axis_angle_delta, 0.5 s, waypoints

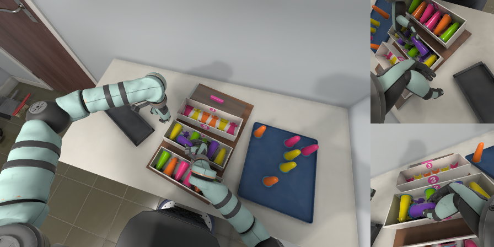R 446 54 78, 28 76 -59, 76 -55 -35, 17, tips 13 24 104, 18 52 105, 3 54 105. L 505 214 135, 12 57 -81, 16 80 59, 32, tips 12 -17 104, 17 -62 105, 3 -61 106. Base. Camera 237 -29 760, 39 17 -91, 31 -95 -5

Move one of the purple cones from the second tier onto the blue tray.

right position: -0.2 -1.5 8.0; rotation: -0.58 -0.18 0.79 2.7; gripper: 0.3; thumb: 0.1 1.1 -0.3; index: 0.0 -0.6 -0.2; middle: 0.0 -0.4 -0.1
left position: 0.0 0.0 0.0; gripper: 3.2; thumb: 0.0 0.0 0.0; index: 0.0 0.0 0.0; middle: 0.0 0.0 0.0
base: 0.0 0.0 0.0
